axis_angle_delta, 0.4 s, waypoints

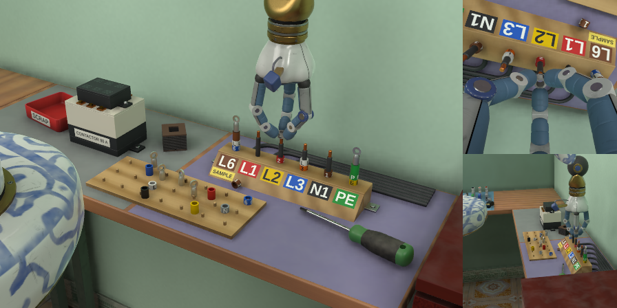R 582 -69 812, 0 0 -100, 14 99 0, 11, tips 0 -13 146, 12 7 146, -12 7 146. Base. Camera -151 -544 1243, 69 54 -48, 62 -78 1

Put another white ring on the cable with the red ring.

position: 0.0 0.0 -0.5; gripper: 0.8; thumb: 0.0 0.2 0.0; index: -0.1 0.0 0.0; middle: 0.1 -0.1 -0.1
base: 0.0 0.0 0.0
